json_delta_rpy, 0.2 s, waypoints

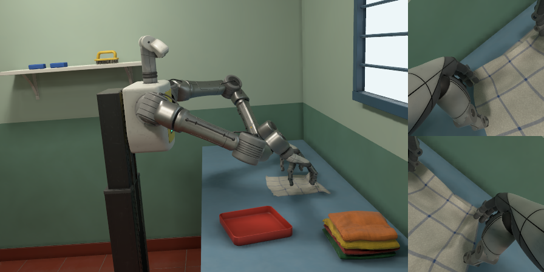R 694 4 850, 2 0 -100, 100 5 2, 74, tips 11 6 134, 25 96 135, 7 96 135, -11 96 132. L 693 205 851, 2 0 -100, -100 1 -2, 73, tips 11 -6 134, 25 -95 136, 6 -96 135, -12 -96 131. Base. Camera 312 -1725 1482, -2 98 -22, 100 1 -7

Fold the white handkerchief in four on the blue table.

{"right": {"position": {"x": -1.2, "y": 2.9, "z": -22.0}, "rotation": {"roll": 0.0, "pitch": 0.2, "yaw": 0.0}, "thumb": {"thumb_x": -0.3, "thumb_y": 0.1, "thumb_z": 0.0}, "index": {"index_x": 0.0, "index_y": 0.1, "index_z": 0.0}, "middle": {"middle_x": 0.0, "middle_y": 0.2, "middle_z": -0.3}, "ring": {"ring_x": 0.0, "ring_y": -0.3, "ring_z": 0.0}}, "left": {"position": {"x": -1.1, "y": -1.1, "z": -22.8}, "thumb": {"thumb_x": -0.3, "thumb_y": -0.2, "thumb_z": 0.0}, "index": {"index_x": -0.2, "index_y": 0.3, "index_z": -0.2}}, "base": {"forward": 0.1, "left": 0.3, "turn_left": 0.0}}
